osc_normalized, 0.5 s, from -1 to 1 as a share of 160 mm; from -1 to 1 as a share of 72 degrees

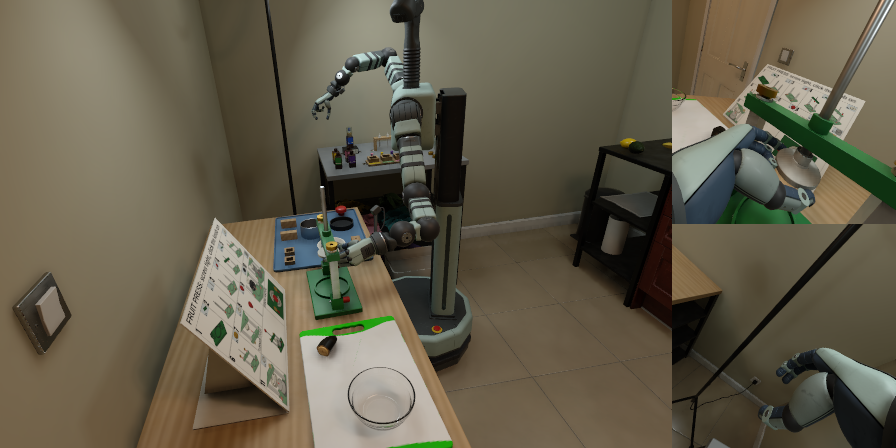R 466 -234 1154, 6 10 -99, 98 16 7, 40, tips 12 13 104, 20 66 105, 6 66 105, -8 34 55. L 272 721 977, 92 -24 -29, -26 -97 -2, 38, tips 12 -4 105, 13 -73 105, 5 -36 62, -9 -34 55. Base. Camera 78 1620 1529, 17 -88 -45, -99 -16 -7

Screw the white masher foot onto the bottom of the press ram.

[0.000, -0.002, 0.000, 0.000, 0.000, 0.000, 0.01, 0.000, 0.000, 0.000, 0.000, 0.000, 0.000, 0.000, 0.000, 0.000, 0.000, 0.000, 0.000, -0.005, -0.021, 0.012, -0.002, 0.170, 0.394, 0.59, 0.008, -0.100, -0.007, 0.006, 0.119, -0.013, 0.000, 0.000, -0.014, 0.000, 0.000, -0.021, 0.000, 0.000, 0.000]
